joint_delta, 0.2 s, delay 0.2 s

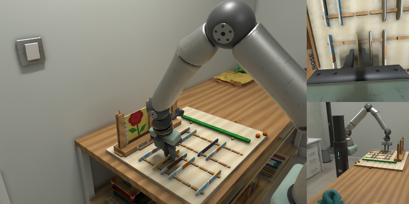R joints 59 40 -24 110 -1 36 -78, 81 -474 39, -28 0 -96, -2 100 0, 20. Torso joints 487. Base. Camera 667 26 593, -65 -64 -40, -70 72 -2

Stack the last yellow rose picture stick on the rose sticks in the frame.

R501501501500500499500480 B500500500
